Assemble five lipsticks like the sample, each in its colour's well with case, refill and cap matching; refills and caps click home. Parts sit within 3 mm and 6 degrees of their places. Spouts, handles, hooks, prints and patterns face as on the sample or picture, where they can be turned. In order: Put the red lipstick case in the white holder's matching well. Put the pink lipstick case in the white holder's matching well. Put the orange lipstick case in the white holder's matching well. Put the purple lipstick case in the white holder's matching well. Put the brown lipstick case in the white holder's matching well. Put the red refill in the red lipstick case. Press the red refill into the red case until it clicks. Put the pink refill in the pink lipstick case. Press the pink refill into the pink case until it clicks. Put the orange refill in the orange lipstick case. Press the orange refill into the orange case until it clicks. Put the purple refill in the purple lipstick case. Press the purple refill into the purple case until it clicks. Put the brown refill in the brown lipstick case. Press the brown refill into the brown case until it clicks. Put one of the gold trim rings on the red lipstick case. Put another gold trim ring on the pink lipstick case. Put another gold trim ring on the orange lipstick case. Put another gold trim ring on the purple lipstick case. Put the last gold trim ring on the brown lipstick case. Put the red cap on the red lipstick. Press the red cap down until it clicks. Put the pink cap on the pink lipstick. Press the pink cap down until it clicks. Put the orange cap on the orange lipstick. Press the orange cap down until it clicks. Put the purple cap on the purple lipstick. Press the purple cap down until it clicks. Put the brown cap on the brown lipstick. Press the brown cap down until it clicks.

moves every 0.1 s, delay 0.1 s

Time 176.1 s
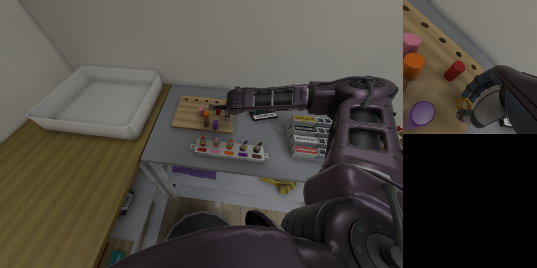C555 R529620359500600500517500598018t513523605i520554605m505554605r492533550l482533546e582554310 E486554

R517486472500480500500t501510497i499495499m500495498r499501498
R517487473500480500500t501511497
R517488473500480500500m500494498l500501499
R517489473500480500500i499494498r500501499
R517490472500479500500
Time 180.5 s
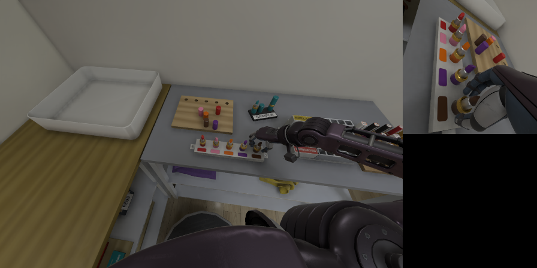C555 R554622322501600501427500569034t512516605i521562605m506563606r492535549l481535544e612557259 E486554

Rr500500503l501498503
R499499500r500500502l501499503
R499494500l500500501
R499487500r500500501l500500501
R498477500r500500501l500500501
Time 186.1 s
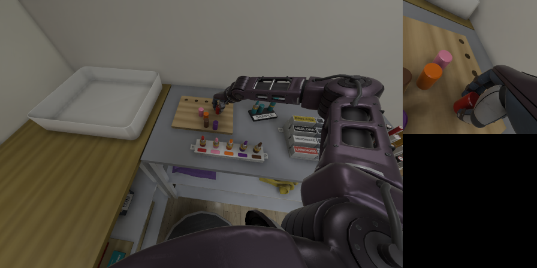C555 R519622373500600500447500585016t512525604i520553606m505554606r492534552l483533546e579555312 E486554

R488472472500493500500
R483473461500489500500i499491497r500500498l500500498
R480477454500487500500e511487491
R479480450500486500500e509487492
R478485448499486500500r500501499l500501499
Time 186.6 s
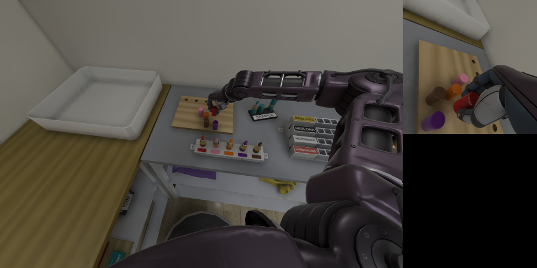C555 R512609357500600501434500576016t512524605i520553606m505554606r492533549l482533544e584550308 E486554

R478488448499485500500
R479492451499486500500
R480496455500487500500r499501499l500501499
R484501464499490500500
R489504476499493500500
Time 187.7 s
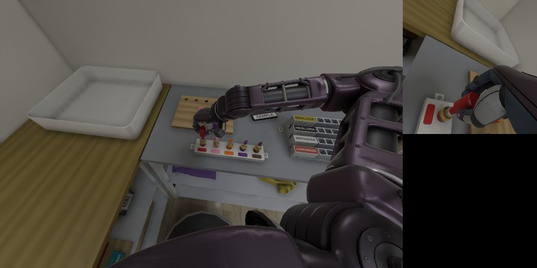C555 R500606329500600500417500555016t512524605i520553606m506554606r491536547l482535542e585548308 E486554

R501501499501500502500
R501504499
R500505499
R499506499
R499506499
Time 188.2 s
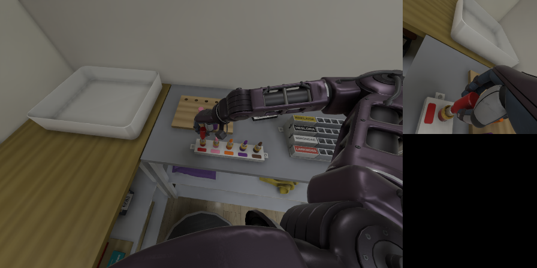C555 R500608329498600501417498555016t512524605i520553606m506554606r491536547l482535542e586549307 E486554

R499506499
R499506499
R499506500
R499506500
R499506499
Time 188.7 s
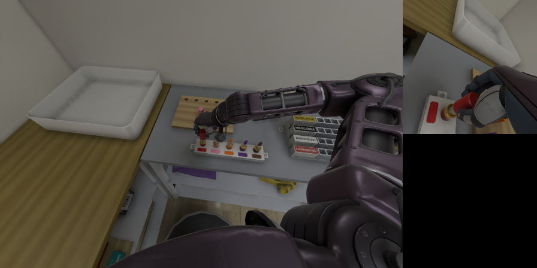C555 R500611329498600501417498555016t512524605i520553606m506554606r491536547l482535542e586551307 E486554

R500506499e499500500
R500506499
R499506500
R499506499
R499506499
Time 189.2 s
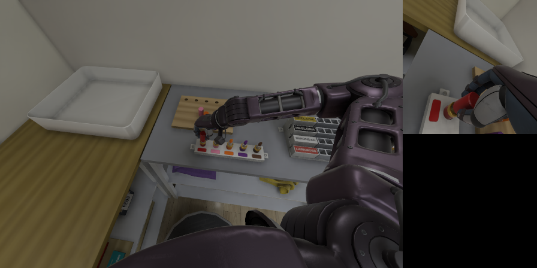C555 R500614329498600501417498555016t512524605i520553606m506554606r491536547l482535542e585552308 E486554

R499506499
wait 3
Rt501511497i499494498m500494498
Rt500502500i500499500m500499500
Rt500498500i500502500m500502500
Rt500497500i500504500m500504500
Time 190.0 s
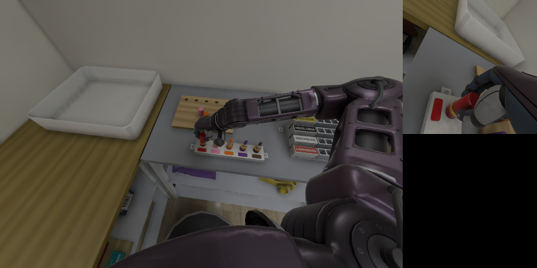C555 R500616329498600501417498555018t512523605i520553606m506554606r491536547l482535542e585553308 E486554

Rt500493499i500509499m500508499r500499501l500500501
Rt500493500r500498503l500499503
Rt500496500i500504500r500499505l500498505
Rm500501500r500499503l500499503
R500499499t501501500r500500502
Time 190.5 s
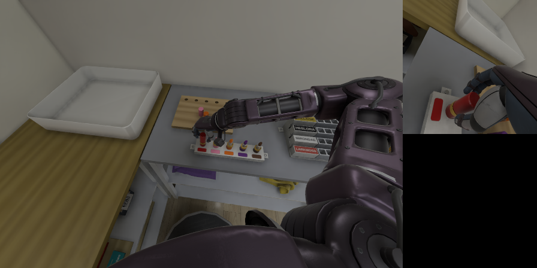C555 R500616329498600501417498555034t512516605i520562605m506562605r492534550l482534545e585553308 E486554

R500495499r500500502l501500501
R499489500
R498482500r500500502l500500501
R496478501r500500502l500500501
R491479505500500499500l500500501
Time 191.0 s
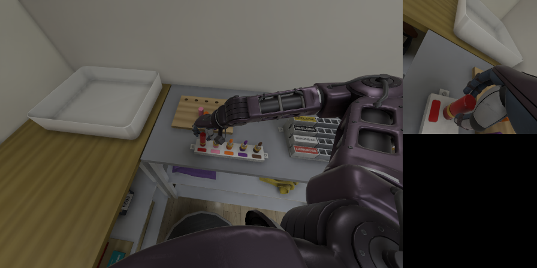C555 R500612329498600501416498555032t513517605i520562605m506562605r492534553l482533547e585552308 E486554

R487485508r500500502l500500501
R487494508499500498500l500500501
R491501505
R496505502l501500501
R499507500
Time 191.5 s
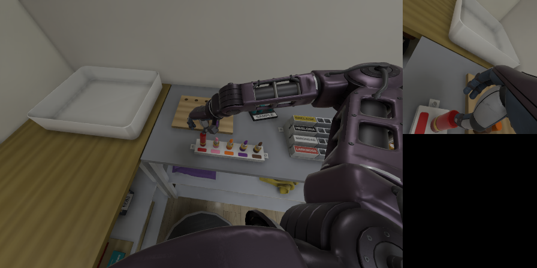C555 R496607332500600500417500555032t513517605i520562605m506562605r492534555l482533549e581548311 E486554

R500509499
R500509500
R500511500
R500513500
Rt499501500
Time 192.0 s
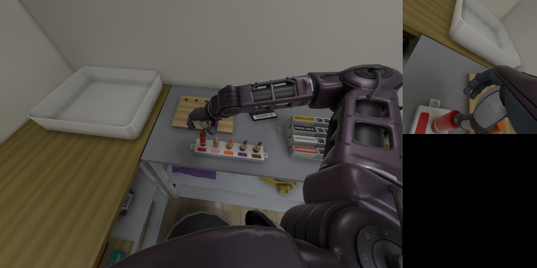C555 R496609333500600500416500555033t513517604i520562605m506562605r492534556l482533550e580549312 E486554

hold
hold
R500503501t501500501
R500496502t501500502e503494498
R500493504501502501500
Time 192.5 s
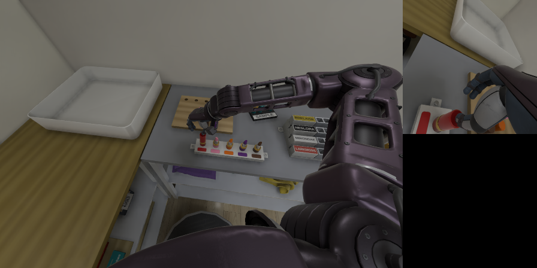C555 R496609333501600499417501555032t512517604i520562605m506562605r492534556l482533550e580549312 E486554

R500491505501504501500
R500493509501509501500
R500494515501514500500t500500499
R501497520500518500500
R501499523500519500500
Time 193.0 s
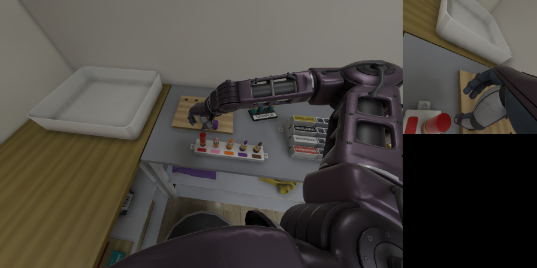C555 R496606337500600500425500566032t513517605i520562605m506562605r492534556l482533550e579547312 E486554

R501501524500520500500
R500501523501520500500
R500502523501521500500
R501503523501521500500
R501504523500520500500e487500507
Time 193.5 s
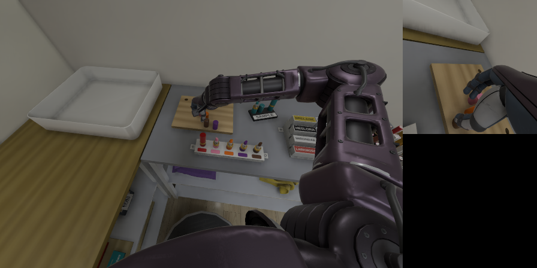C555 R497607349500600500452500588032t513517604i520562605m506562605r492534556l482533550e574549315 E486554

R501504523500520500500
R501504523500520499500
R501505523500520499500
R501506522501520500500
R500507522501520500500
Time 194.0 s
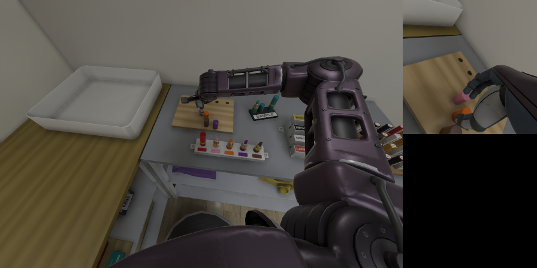C555 R498608361500600499485501599032t513517604i520562605m506562605r492534556l482533550e567549319 E486554

R500508521501518500500e480499507
R500509519500516500500e478494507
R500508514501512500500e483494505
R500507508501508500500e489497503
R500504503
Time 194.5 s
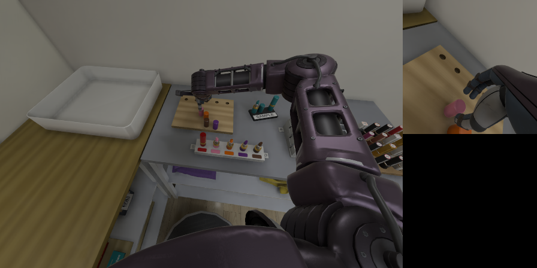C555 R498613371500600500512500599032t513517604i520562605m506562605r492534556l482533550e557549322 E486554

R500501500500501500500
hold
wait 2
R499504499
R499509499500500499500
R499516499
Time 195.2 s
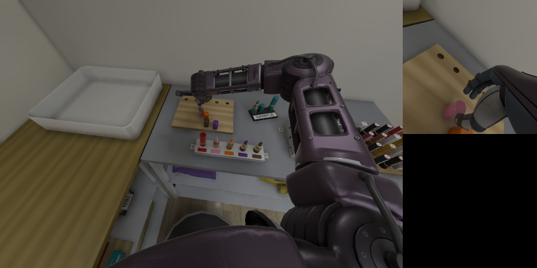C555 R499614371499600500514500599032t513517604i520562605m506562605r492534556l482533550e556550323 E486554

R499519499
R500518498
R500513498
hold
R499502499
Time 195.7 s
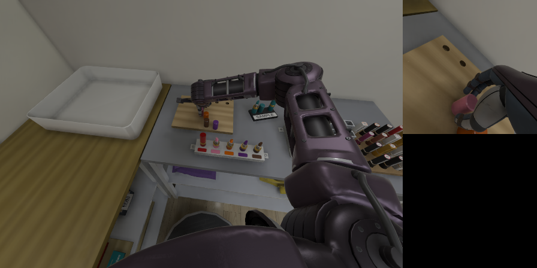C555 R499622371500600500514500599032t513517604i520562605m506562605r492534556l482533550e554554323 E486554

hold
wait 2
Rt500505500i500495500m500495500
hold
Ri500495500m500495500
Rt500504500i500494500m500495500
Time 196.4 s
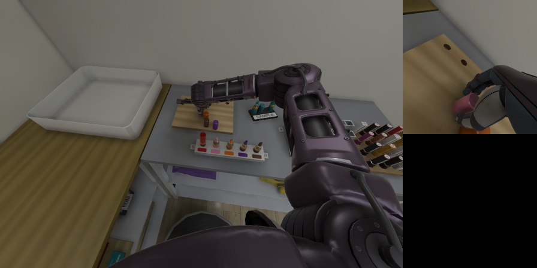C555 R499623371500600500514500599025t513520604i520558605m506559605r492534556l482533550e554555323 E486554

Rt500504500i500495500m500495500
Rt500504500i500494500m500495500
Rt500503499i499498499m500499499
Rt501510497i499496498m499497498r500500498l500500499
Rt501516495i498494497m499494497l500500498
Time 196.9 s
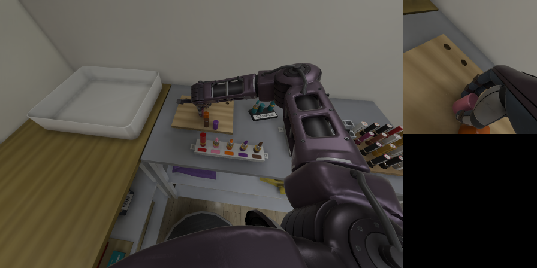C555 R499623371500600500514500599019t513522605i521553606m506554606r492534556l482533550e554555323 E486554

Rt501516495i499492498m500493497r500500497
R499496499m500492497l501500498
R499490499r500500498l501500498
R500481499i498491497r500500498
R500471498r500500498l500500498
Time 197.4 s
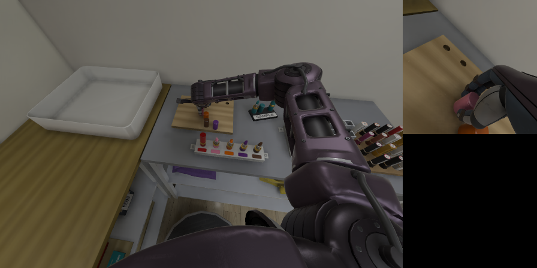C555 R499622371500600500514500599016t513524604i521553606m505554605r492534552l483533547e554554323 E486554

R502468492500496500500e513480496
R505473483500490500500r500500498l500500498e521480493
R508480475500485500500
R509485470500482500500
R510489468500480500500r500501498l500501499
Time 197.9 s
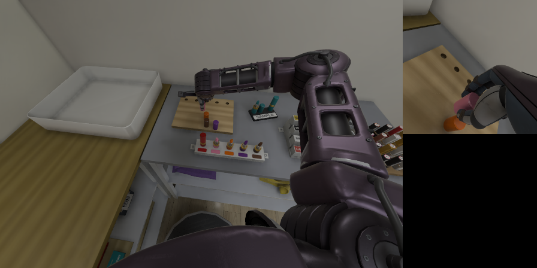C555 R501609366500600500502500600016t513524604i520552605m505553605r492534550l482533544e562546320 E486554

R510491467500479500500
R510493467499480500500
R510494467499480500500
R511495467500480500500e528496481
R511496467500480500500
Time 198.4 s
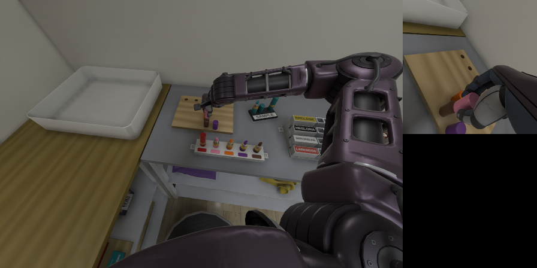C555 R506605350500600500469500595016t513524604i520552605m505553605r492535548l482534543e578545313 E486554

R510497467500480500500
R510499467499480500500
R509500469499481500500
R509502471499482500500
R507504476500486500500
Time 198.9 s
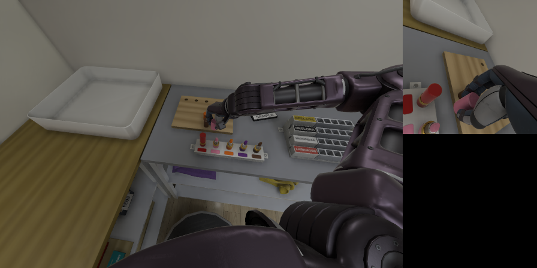C555 R511604334500600500439500579016t513524604i520552605m505553605r492535548l482534543e590545303 E486554

R505506484500490500500
R502506491
R500503496499498500500
R499501499
hold
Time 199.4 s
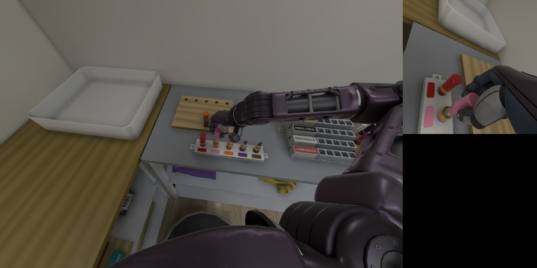C555 R513606327500600500427500569016t513524604i520552605m505553605r492535548l482534543e595547298 E486554

hold
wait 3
R498500500
hold
Rt500515495r500501499l500501499
hold
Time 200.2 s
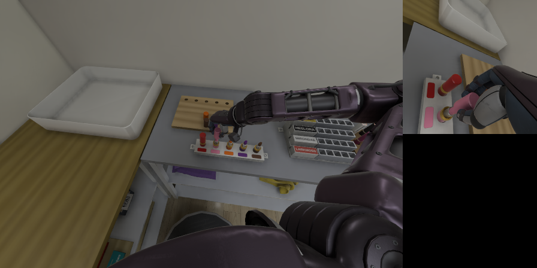C555 R513607327500600500427500569016t513524604i520552605m505553605r492535548l482534543e595547298 E486554

hold
R500500499
R500501498
R499502498500500501500
R499504499
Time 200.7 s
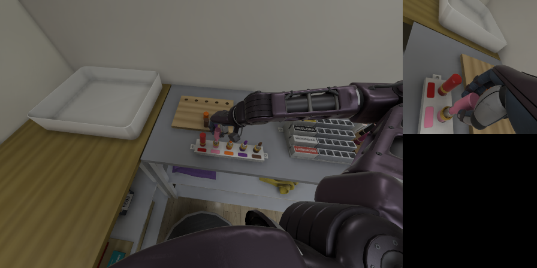C555 R513607327499600500427500569016t512524604i520552605m505554605r492535547l482535542e595547298 E486554

R499505499
R499506499
R499507499
R499507500
R499506500
